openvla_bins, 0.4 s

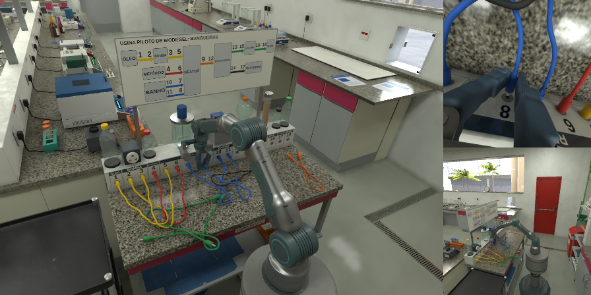R -112 101 1483, -6 80 59, -90 22 -39, 16. Base. Camera 962, 4 -83 -55

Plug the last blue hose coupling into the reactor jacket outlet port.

124 123 134 128 128 128 22 128 128 128
